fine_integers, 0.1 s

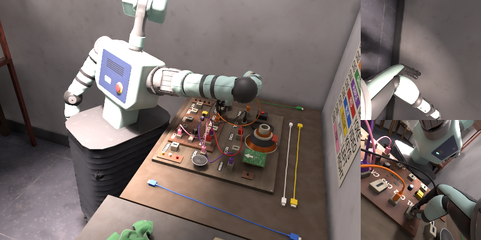R 338 -306 866, -12 1 -99, -47 88 7, 2, tips 13 29 104, 13 50 106, 6 38 53. L 52 303 536, 94 1 34, -27 -61 75, 81, tips 13 10 103, 18 -89 104, 3 -90 105. Base. Camera -593 -1050 1613, 56 61 -56, 76 -65 4
33767,-30568,86639,7410,-29325,-669,248,1280,2873,10433,1306,4954,10597,557,3809,5287,5241,30332,53579,13214,6614,19010,8060,1270,1037,10330,1781,-8909,10424,344,-8960,10523,0,0,0

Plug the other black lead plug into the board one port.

33880,-30690,85887,7339,-29059,-1457,0,1664,5583,9170,1898,2163,9198,556,3809,5275,5288,30304,53622,13220,6614,19011,8060,1267,1025,10334,1784,-8896,10429,343,-8945,10527,1,5,1
